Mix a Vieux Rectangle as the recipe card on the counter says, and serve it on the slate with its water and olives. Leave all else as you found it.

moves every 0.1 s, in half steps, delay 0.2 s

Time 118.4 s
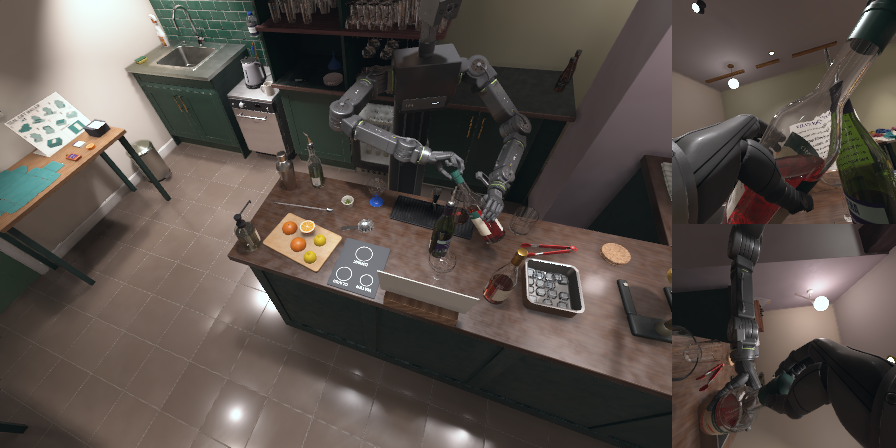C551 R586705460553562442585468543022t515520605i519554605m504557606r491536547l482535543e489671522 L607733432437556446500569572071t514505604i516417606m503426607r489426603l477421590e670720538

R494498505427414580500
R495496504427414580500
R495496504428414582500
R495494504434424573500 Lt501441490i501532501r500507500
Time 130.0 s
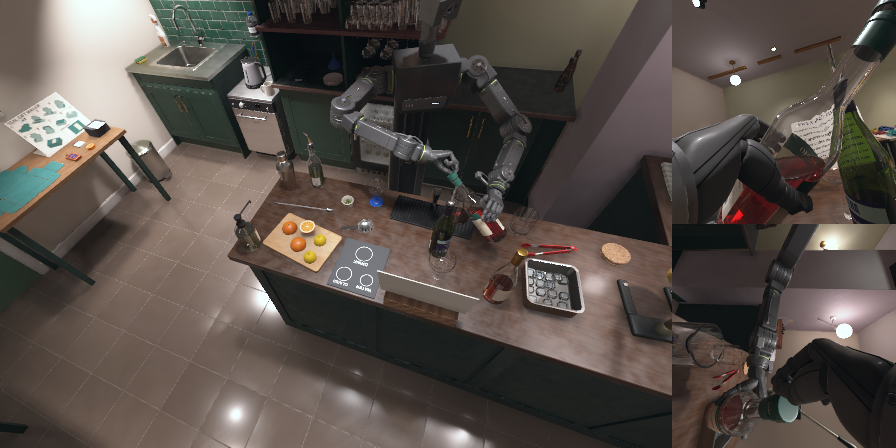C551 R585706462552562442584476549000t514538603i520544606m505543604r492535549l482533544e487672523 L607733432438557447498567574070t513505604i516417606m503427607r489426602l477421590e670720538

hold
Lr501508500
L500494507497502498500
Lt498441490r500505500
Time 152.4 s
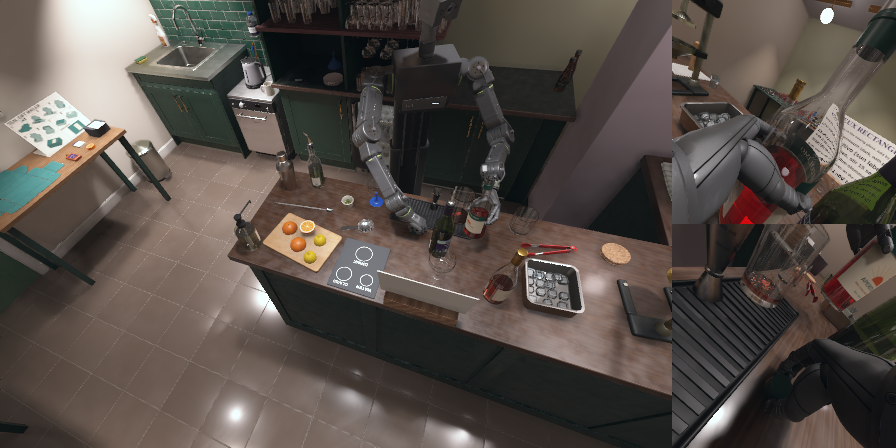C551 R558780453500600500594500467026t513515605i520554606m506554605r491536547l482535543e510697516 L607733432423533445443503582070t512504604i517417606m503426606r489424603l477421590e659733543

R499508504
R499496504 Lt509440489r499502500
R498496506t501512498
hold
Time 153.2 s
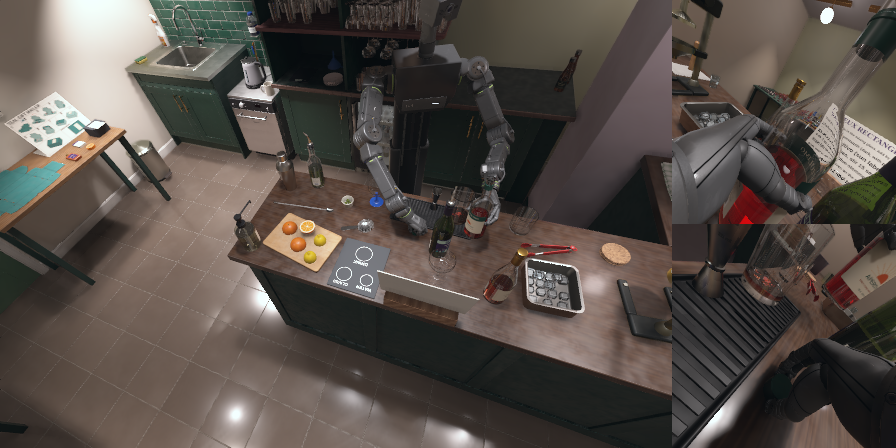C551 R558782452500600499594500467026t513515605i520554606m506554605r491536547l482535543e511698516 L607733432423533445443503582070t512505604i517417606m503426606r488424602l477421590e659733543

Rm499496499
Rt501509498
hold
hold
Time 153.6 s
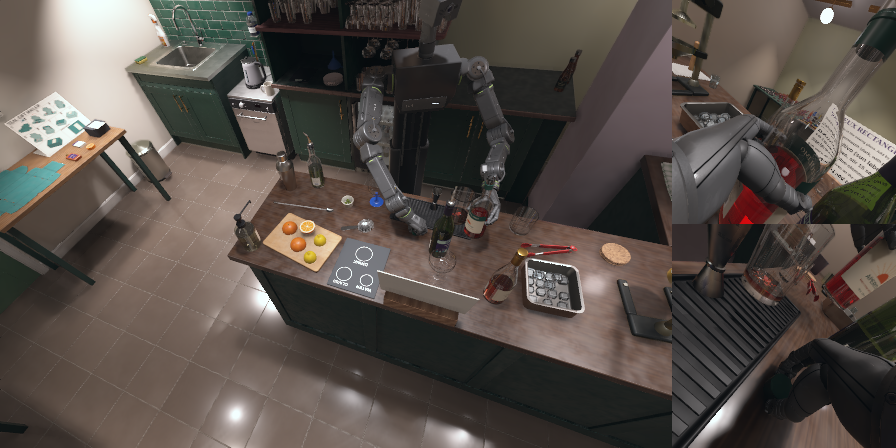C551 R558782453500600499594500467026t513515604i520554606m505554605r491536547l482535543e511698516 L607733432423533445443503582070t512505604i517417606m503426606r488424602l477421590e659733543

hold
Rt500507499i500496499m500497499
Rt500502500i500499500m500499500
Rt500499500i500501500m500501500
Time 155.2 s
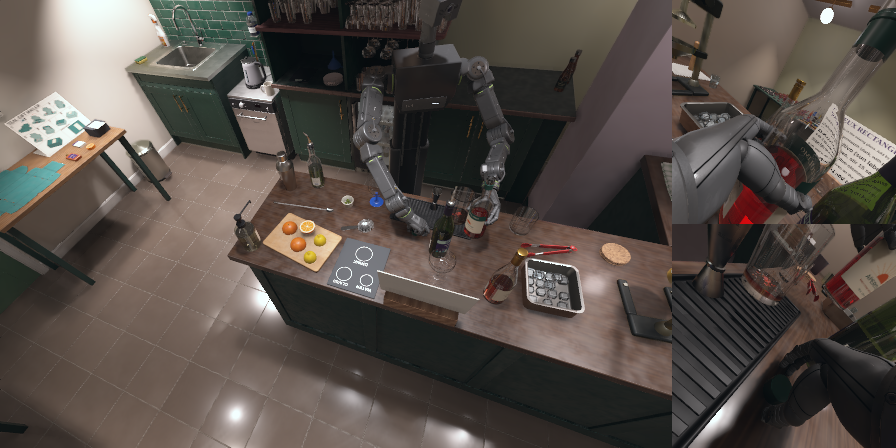C551 R558782453500600499594500467051t512507604i520572605m505570606r492534554l482533547e511698516 L607733432423533445443503582070t512505604i517417606m503426606r488424602l477421590e659733543

R498448506502504494500t500496500i500504500m501505499l501500501
R501436506504508488500m500504500l501500501
R501438506508516479500l500500501
R501444508514524468500l500500501
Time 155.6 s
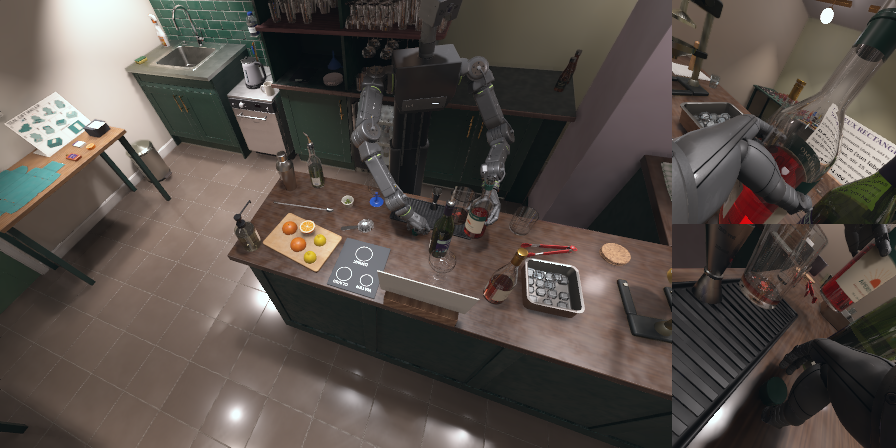C551 R558776453501600500594499466056t512505604i520574605m506574605r492534555l482533548e507692516 L607733432423533445443503582070t512505604i517417606m503426606r488424602l477421590e659733543

R499452514519532457500l500500501
R499454522521536451500
R498456530523540448500
R497458538525542449500
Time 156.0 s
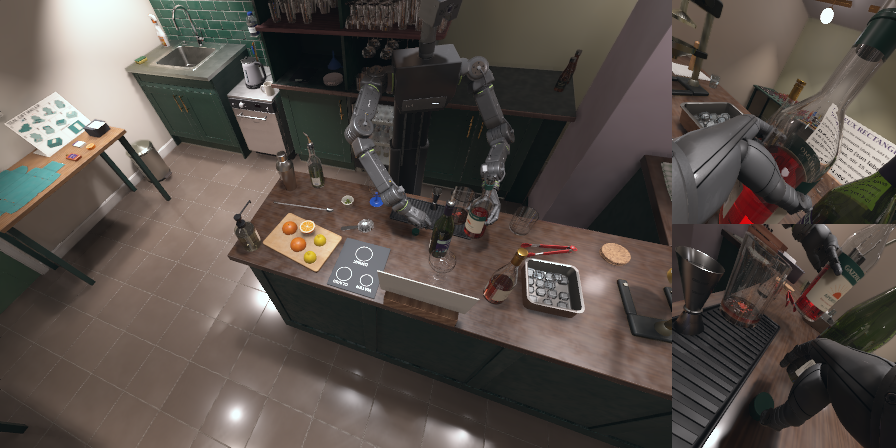C551 R560767454520598506586485452058t512504604i520575605m505575605r492534556l482533549e498692518 L607733432423533445443503582070t512504604i517417606m503426606r488424602l477421590e659733543

R498462548527546453500
R498468558527548456500
R502474566528550458500
R505480571528552461500
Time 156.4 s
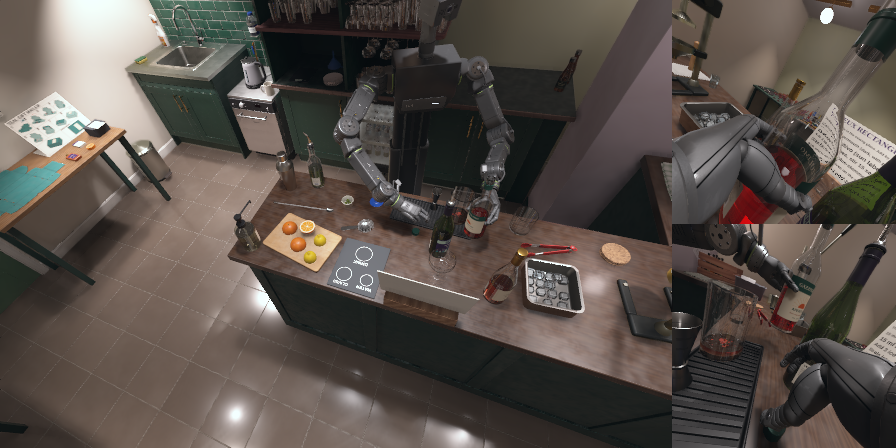C551 R560761460549586510565471430058t512504604i520575605m505575605r492534556l482533550e484695526 L607733432423533445443503582070t512504604i517417606m503426606r488424602l477421590e659733543

R510486574527554466500
R516490576528556468500
R522496575527558470500
R526498573526558472500
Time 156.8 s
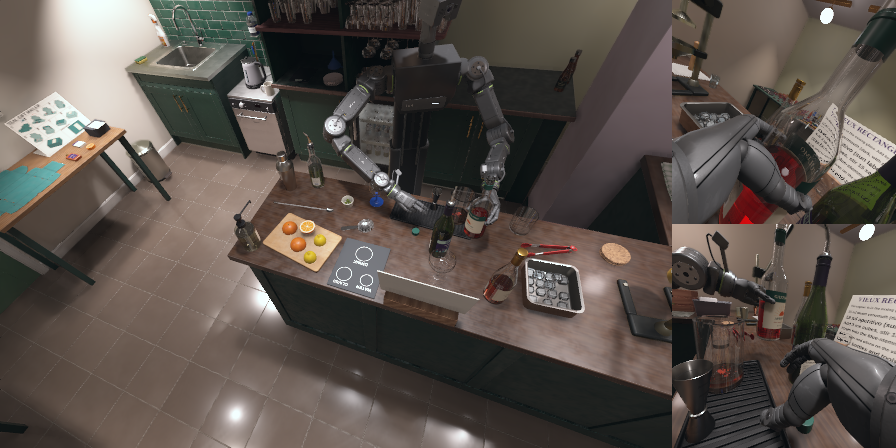C551 R562757471569572504533473410058t512504604i520575605m505575605r492534556l482533550e473702537 L607733432423533445443503582070t512504604i517417606m503426606r488424602l477421590e659733543

R531500570524558473500
R533500566524560473500e517596562
R535502560522558474500e531588550
R534502555519552477500
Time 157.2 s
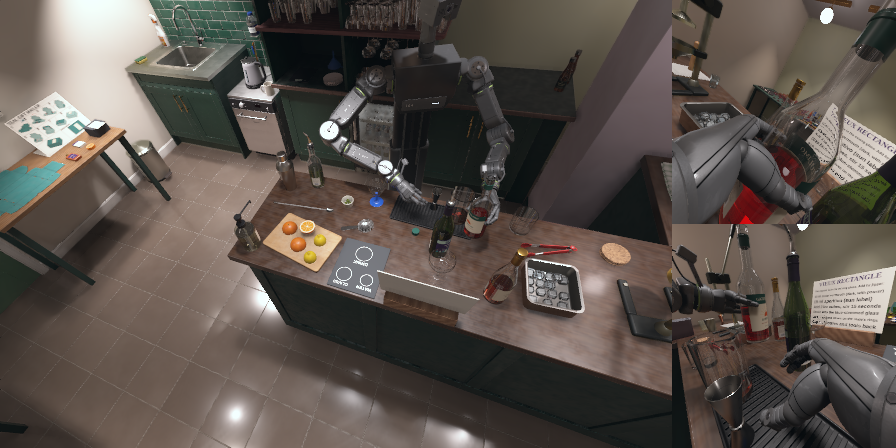C551 R567757482579561489498485401058t512504604i520575605m505575605r492534556l482533550e472718550 L607733432423533445443503582070t512504604i517417606m503426606r488424602l477421590e659733543

R529500541515540483500 Lt507441490i501527501m500519496r500502501
R520500530509528487500
R513500517505516494500 Lr500505501
R506500509502508497500 Lr500507500
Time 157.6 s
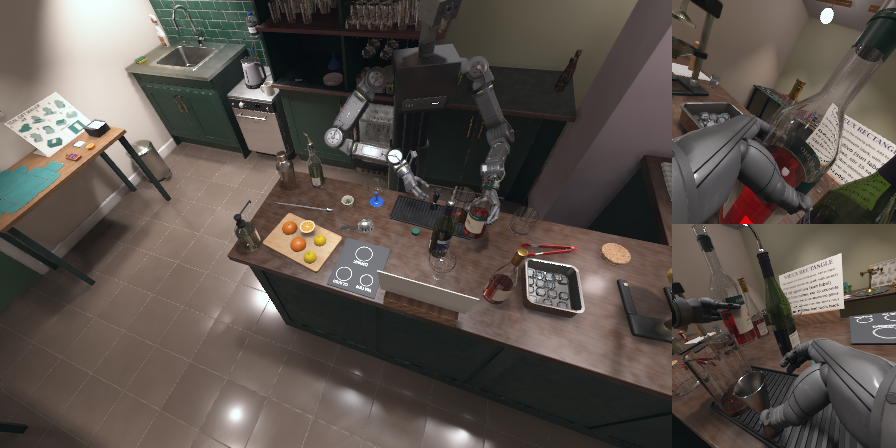C551 R573757489580553472469498405058t512504604i520575605m505575605r492534556l482533550e477729555 L607733432423533445443503582070t512504604i517417606m503426606r488424603l477421590e659733543

hold
R499498504
hold
hold
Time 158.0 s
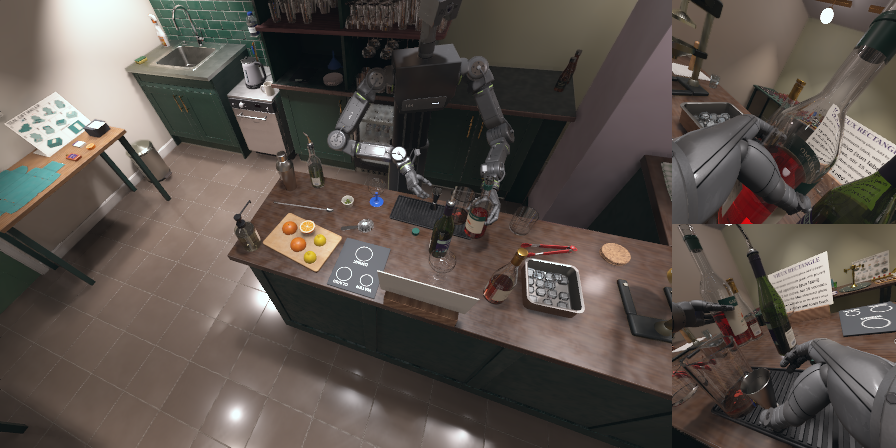C551 R574757490580552469464500407058t512504604i520575605m505575605r492534556l482533550e479731556 L607733432423533445443503582070t511504604i517417606m503426606r488425603l477421590e659733543

hold
hold
R499498502
hold
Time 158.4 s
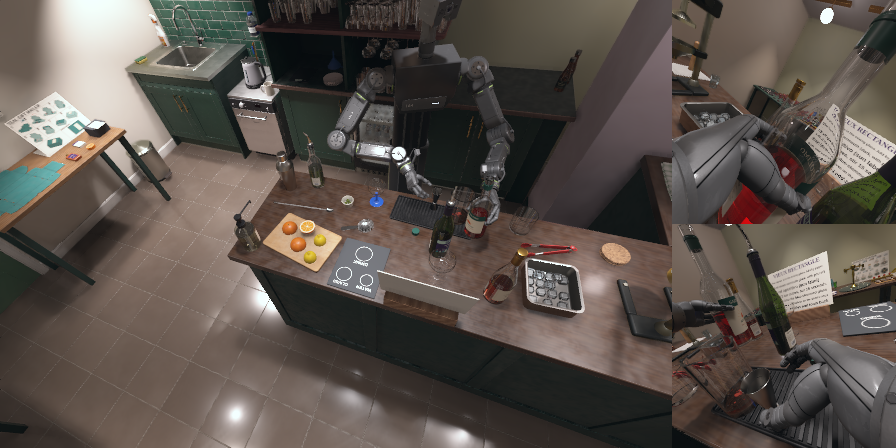C551 R574757490580552469464500407058t512504604i520575605m505575605r492534556l482533550e479731556 L607733432423533445443503582070t511504604i517417606m503426606r488425603l477421590e659733543

hold
R500498503
hold
hold
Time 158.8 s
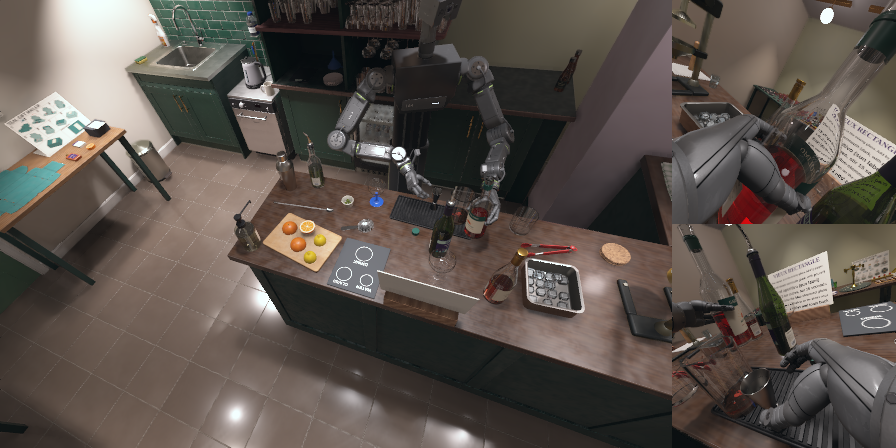C551 R574757490580552469464500407058t512504604i520575605m505575605r492534556l482533550e479731556 L607733432423533445443503582070t511504604i517417606m503426606r488425603l477421590e659733543

hold
hold
hold
hold
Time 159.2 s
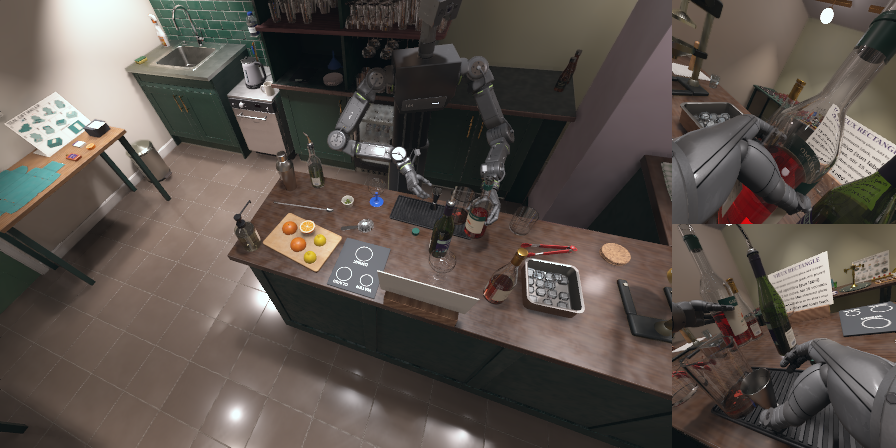C551 R574757490580552469464500407058t512504604i520575605m505575605r492534556l482533550e479731556 L607733432423533445443503582070t511504604i517417606m503426606r488425603l477421590e659733543

R509504501
R520510497 Lt509441490i499527502m501519496
R538522488
R552530483
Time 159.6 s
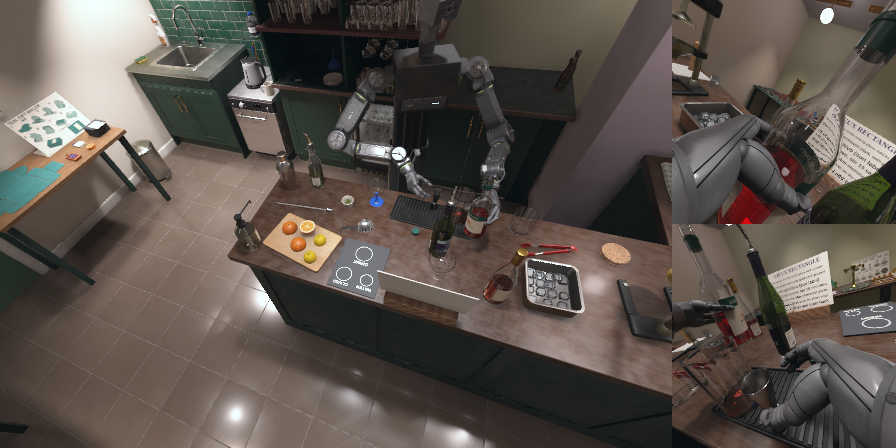C551 R575757490580552469464500407058t512504604i520575605m505575605r492534556l482533550e480731555 L607733432423533445443503582070t511504604i517417606m503426606r488425603l477421590e659733543

R555534483 Lr501505500
R549530486t500503500i500496500m500497500
R539522491t500506500i500494500m500495500e542514483
R529516494i500494500
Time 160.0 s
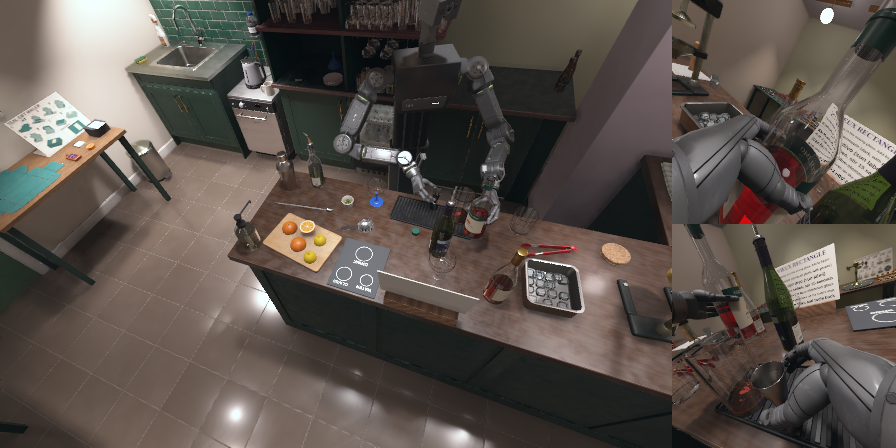C551 R583762486580552469464500407058t512504604i520575605m505575605r492534556l482533550e489736553 L607733432423533445443503582070t513505604i516417606m503426606r488425603l477421590e659733543

R517508497t500505500i500494500m500495500
Rt500505500i500495500m500495500
Rt500505500i500495500m500495500
Ri500495500m500495500
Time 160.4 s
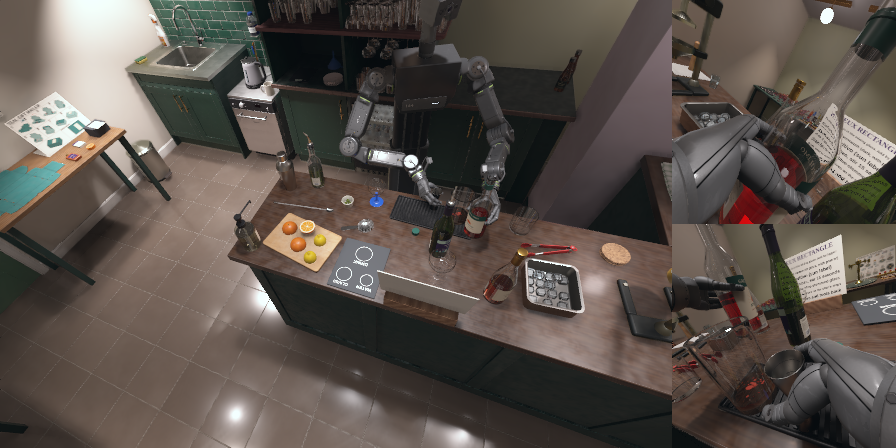C551 R588765485580552469464500407045t512510604i520567605m505569605r492534556l482533550e493738551 L607733432423533445443503582070t513505604i516417606m503426606r488425603l477421590e659733543

Rt500504500i500496500m500495500
Rt500504500i500496500m500495500
Rt500504500i500496500m500495500
Rt500504500i500496500m500495500
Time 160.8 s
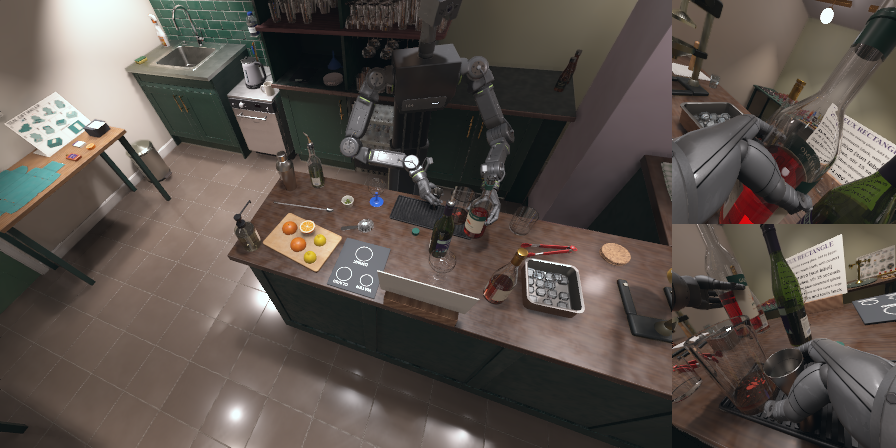C551 R588766485580552469464500407034t512515604i519561605m505562605r492534556l482533550e493738551 L607733432423533445443503582070t513505604i516417606m503426606r488425603l477421590e659733543

Rt500504500i500496500m500495500
Rt500504500i500496500m500495500
Rt500504500i500496500m500495500
Rt500504500i500496500m500495500
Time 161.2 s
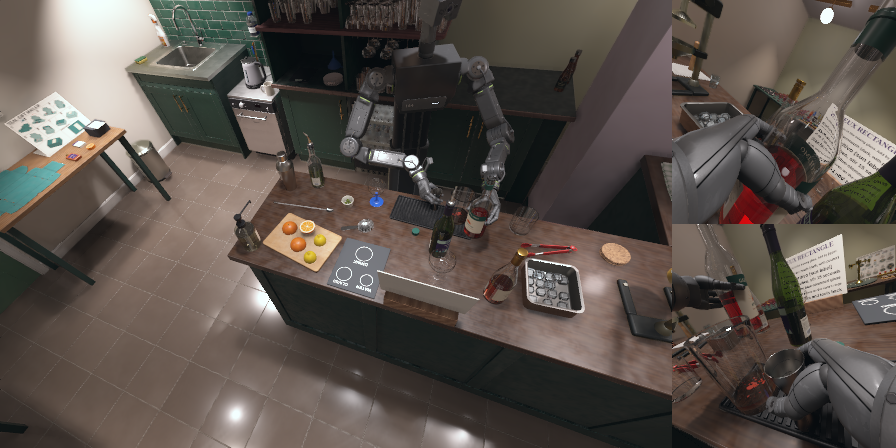C551 R588765485580552469464500407024t512520604i519557605m505556605r492534556l482533550e493738551 L607733432423533445443503582070t513505604i516417606m503426606r488425603l477421590e659733543

Rt500505500i500496500m500495500
Ri500496500m500494500
Rt500505500i500496500m500494500
Rt500505500i500496500m500494500
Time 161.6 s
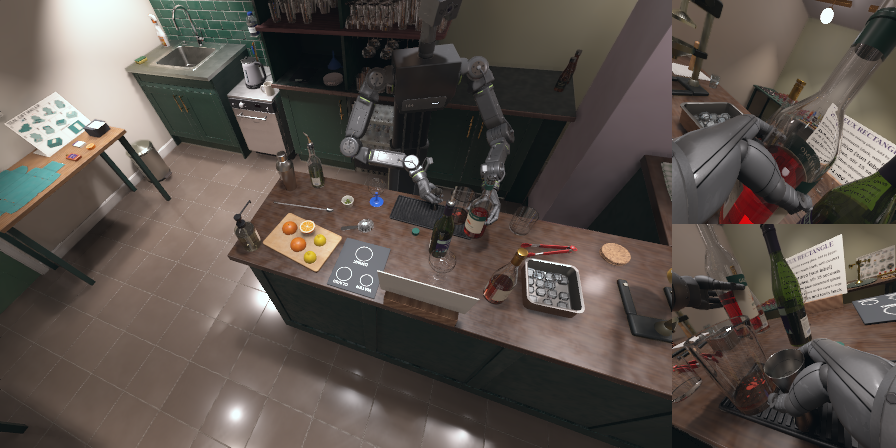C551 R588765485580552469464500407014t513524605i520552605m505550606r492534556l482533550e493738551 L607733432423533445443503582070t513504604i516417606m503426606r488425603l477421590e659733543

Rt500499500i500501500m500494500
Rt501505498i500498499m500499498
Rt501510497i499495498m500498497r500500498l500500499
Rt501513496i499494498m500497497l501500498
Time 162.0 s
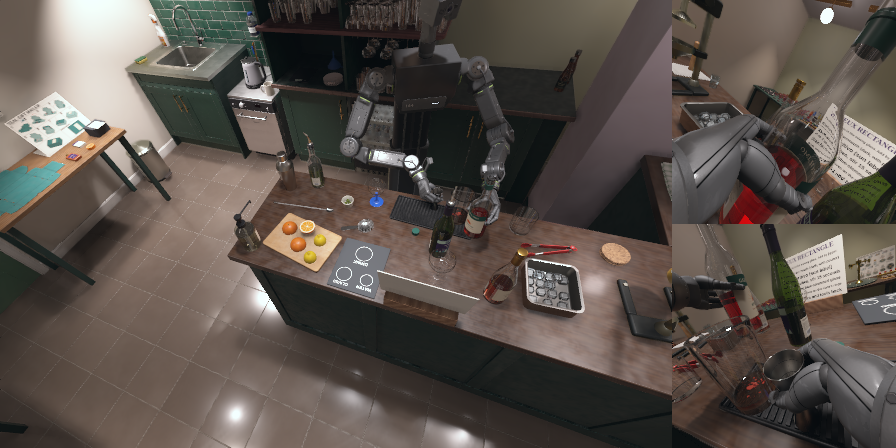C551 R588766485580552469464500407010t512525605i520551605m505544606r492534556l482533550e493738551 L607733432423533445443503582070t513504604i516417606m503426606r488425603l477421590e659733543

Rr500500498
Rt501508498r500500498l501500498 Lt506441490r500505500
Rr500500498l500500498
Rr500500498
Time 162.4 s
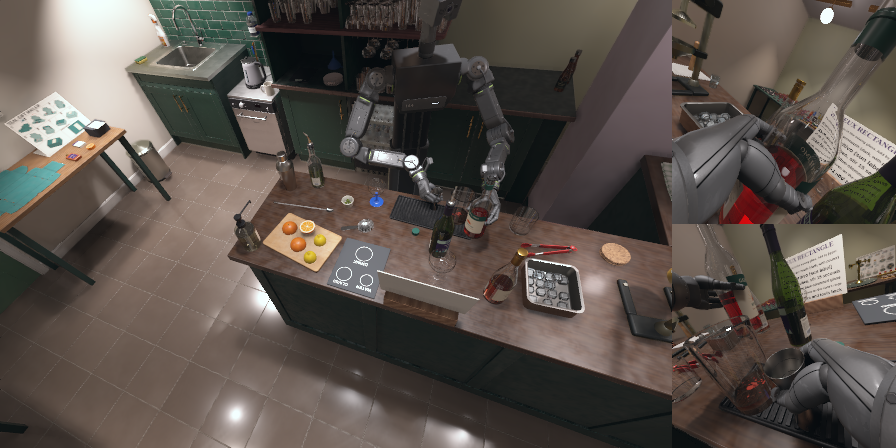C551 R588766485580552469464500407003t513530603i519549604m505544604r492534553l483533548e493738551 L607733432423533445443503582070t513504604i516417606m503426606r488425603l477421590e659733543

hold
Ri499495499r500500498l500501498
hold
hold
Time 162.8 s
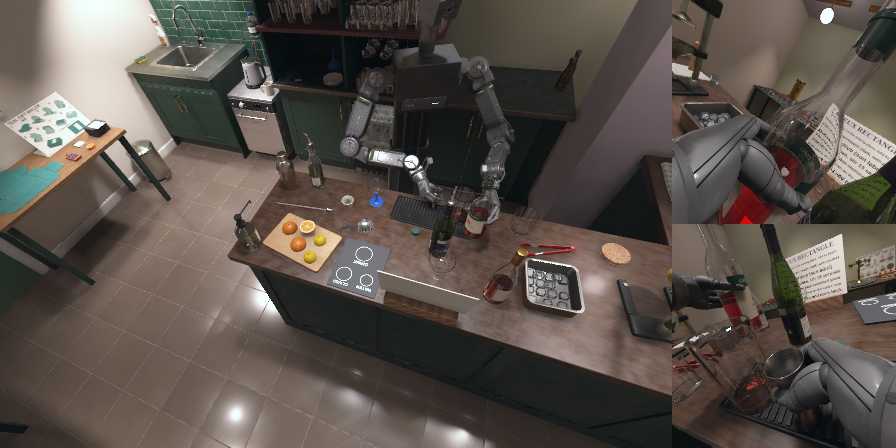C551 R588766485580552469464500407003t513530603i519549604m505543604r492534551l482533546e493738551 L607733432423533445443503582070t511504604i516417606m503426606r488425603l477421590e659733543

R499486504r500501498l500501498 L501490508499500494500
R499470504 L503486512496502485500
R496448505502500501500 L509480521493504473500
R494428508508500503500 L514474528488506459500
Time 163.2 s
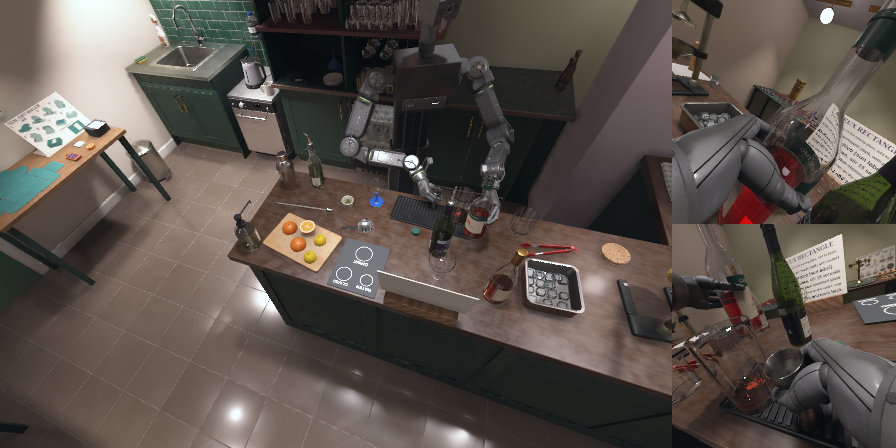C551 R588765485580552469464500407003t513530603i519549605m505543604r492534549l482535544e493737551 L607733432424534445443504582070t511504604i516417606m503426606r488425603l477421590e660732543

R490408503519494509500m500499500r500501499e477440444 L519466536484508447500
R488396496529484514500e473410421 L521462540483508438500
R486392472537468517500 L521460542481510434500
R486392451540456517500 L521460542481510431500
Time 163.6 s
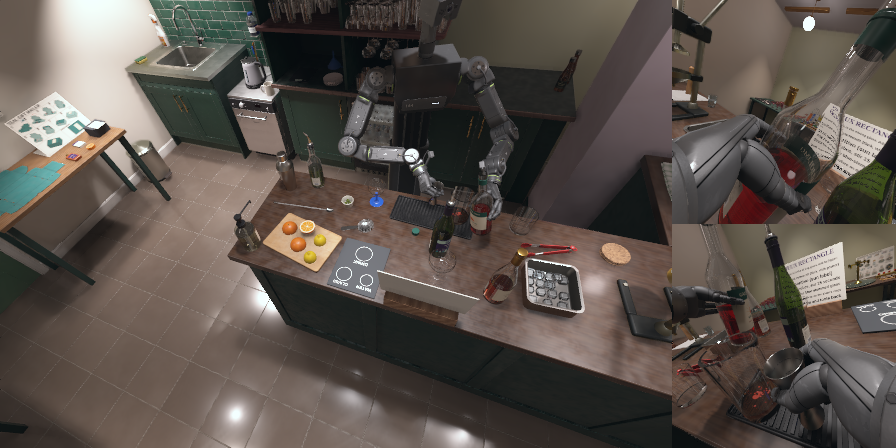C551 R587753485579555473465505407003t513530603i519549605m505543604r492535548l482535543e489729544 L610729436432547445449523583070t512504604i516417606m503426606r488425603l477421590e667729544

R485404435536450511500 L521460542481510431500
R483420431533452506500 L521462542481510431500e551456505
R485444442523460502500 L518464543481510431500t506441490i501527501r500504500e549452504
R486462458516472499500 L518464543482510430500
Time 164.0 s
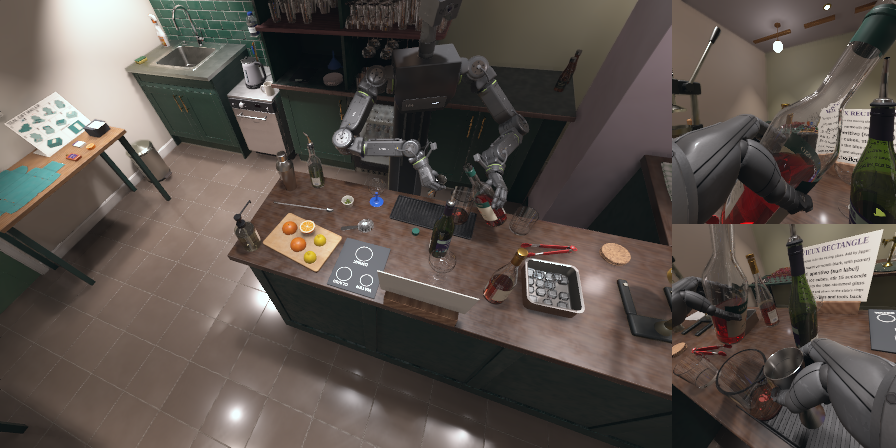C551 R584738477576565505486524404003t513530603i519549605m505543604r492535548l482535543e486709530 L614724442450564441467549581070t513505604i516418606m504426607r488426603l477421590e675724546

R492478477 L516468536481508434500
L514474528482508440500t503441490r500501500
R497496500500498500500 L513480517483506448500
L510486510487502456500
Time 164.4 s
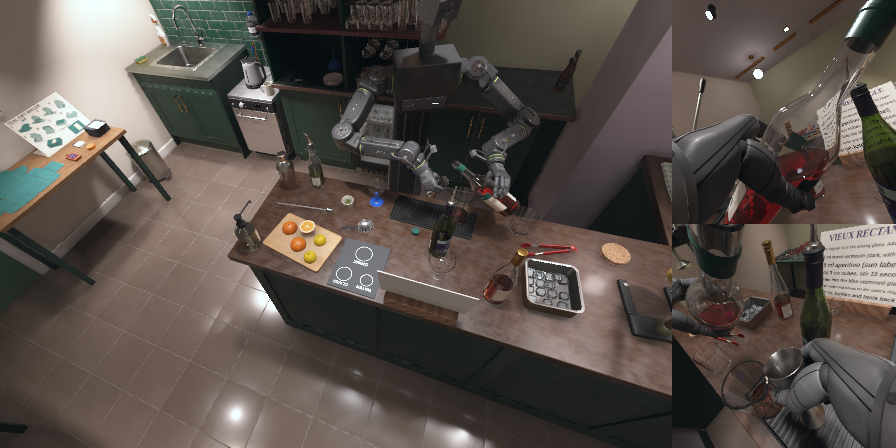C551 R583732471574564523501533405003t513530603i519549605m505543604r492535548l482535543e487703527 L618720448473571435494566575070t516505604i516417606m504427607r488426603l477421590e682717547

L506490505489500467500
L505494504492500474500t501441490i502528501r500503500
L502494504
Rt501507498i500494498r499501499
